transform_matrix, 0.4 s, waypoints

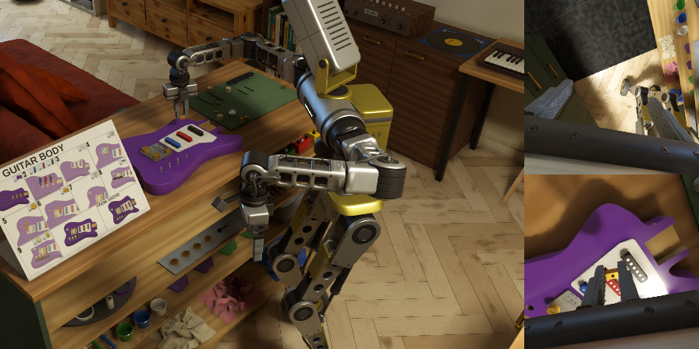R 451 -390 111, -1 0 -100, -98 -20 1, 19. L 379 432 236, 0 0 -100, 0 -100 0, 110. Base. Camera 633 1447 1189, -21 -78 -59, -97 23 4
right matrix: 0.196 -0.981 -0.006 0.451 -0.981 -0.196 0.003 -0.390 -0.004 0.006 -1.000 0.111; gripper: 0.019
left matrix: 1.000 0.001 0.000 0.379 0.001 -1.000 0.001 0.432 0.000 -0.001 -1.000 0.236; gripper: 0.110
base: 0.000 0.000 0.000

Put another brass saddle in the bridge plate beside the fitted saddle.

right matrix: 0.463 -0.887 -0.004 0.503 -0.887 -0.463 0.004 -0.305 -0.005 0.002 -1.000 0.093; gripper: 0.000
left matrix: 1.000 0.001 0.000 0.379 0.001 -1.000 0.000 0.432 0.000 0.000 -1.000 0.236
